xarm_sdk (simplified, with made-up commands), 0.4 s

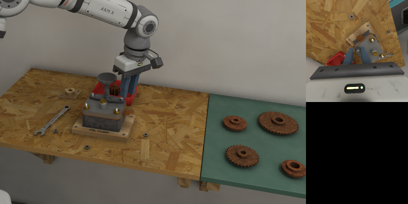R 517 -269 123, -3 15 -99, -92 38 8, 23. Camera -359 -632 685, 81 26 -53, 34 -94 6
arm.set_servo_cartesian([516.7, -268.6, 122.8, 175.1, 7.3, -112.8])
arm.set_gripper_position(179)

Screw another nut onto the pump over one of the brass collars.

arm.set_servo_cartesian([508.5, -289.9, 113.4, 181.8, 7.0, -65.5])
